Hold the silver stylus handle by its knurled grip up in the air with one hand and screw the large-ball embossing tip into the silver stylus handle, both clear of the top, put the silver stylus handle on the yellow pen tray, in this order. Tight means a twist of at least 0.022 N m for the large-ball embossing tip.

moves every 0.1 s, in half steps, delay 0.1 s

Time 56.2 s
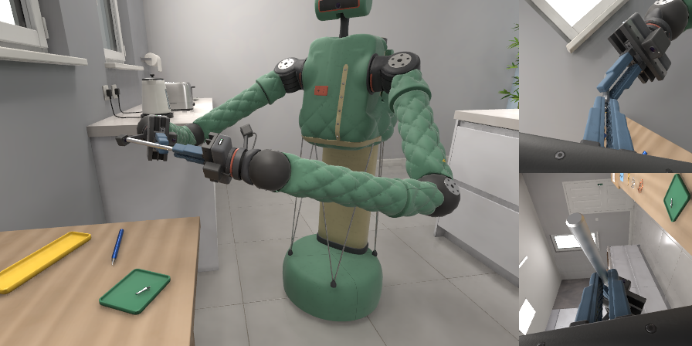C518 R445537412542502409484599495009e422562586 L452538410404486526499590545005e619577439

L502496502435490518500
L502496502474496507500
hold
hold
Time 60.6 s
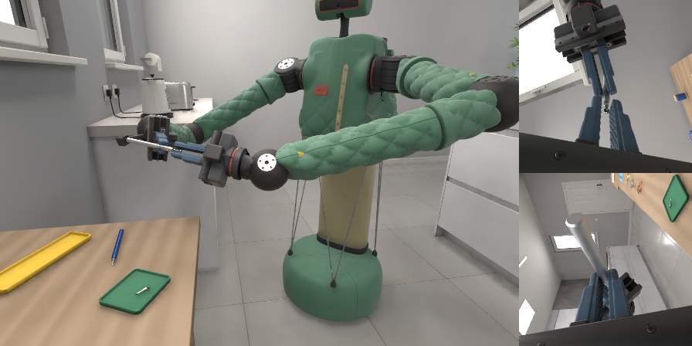C518 R445537412542503409484599495009e422562586 L452538410404486526474580446009e626513414

hold
L502496502492498502500
L502496502457492512500
L502498502417488523500e494540506
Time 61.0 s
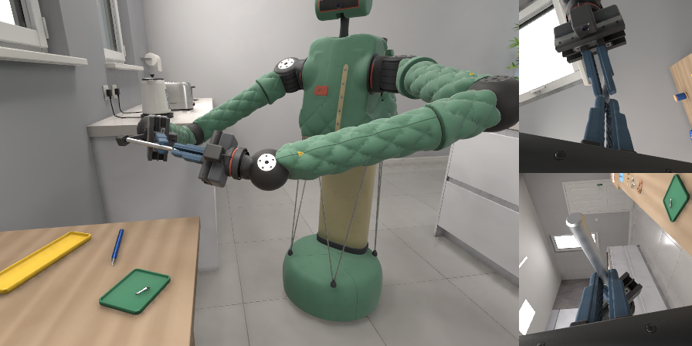C518 R445537412542502409484599495009e422562586 L452538410404486526474579444005e626513414

L502498502397484528500
L502496502391484528500
L502496502393484528500
L502496502394484530500
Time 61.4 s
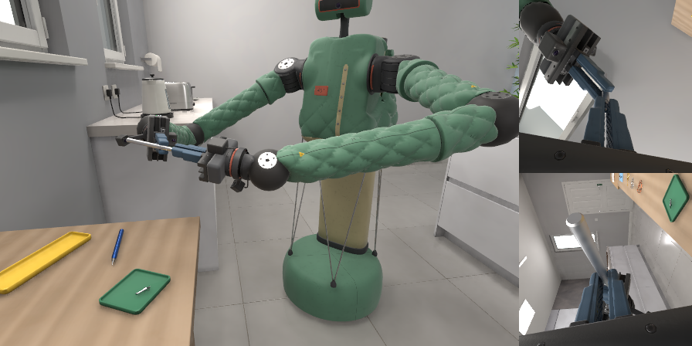C518 R445537412542503409484599495009e422562586 L452538410404486526472521406005e628522415

L502498502394484530500
L502498500394482530500e489552513
L500496500394482530500
L502496500392482530500
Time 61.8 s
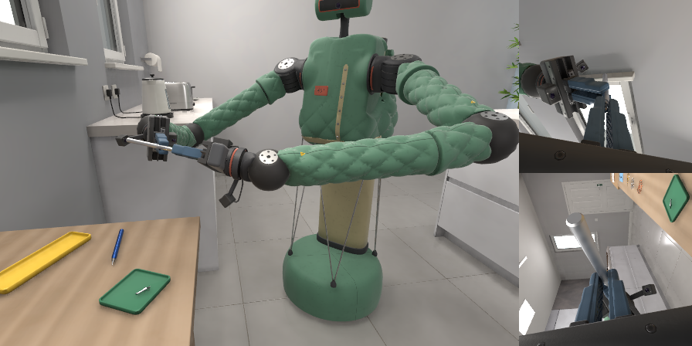C518 R445537412542503409484599495009e422562586 L452538411405486526486445418005e629533417

L502496500392482530500
L502496500396482530500
L502496500394482530500
L502496500393482528500
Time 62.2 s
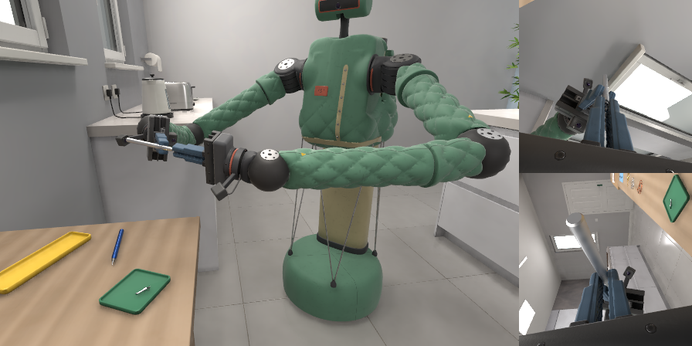C518 R445537412542503409484599495009e422562586 L452538411405486526509402481005e629543421

L502496500393484528500
L502494500394484530500
L502494500392484532500
L502496500392482532500e474556530
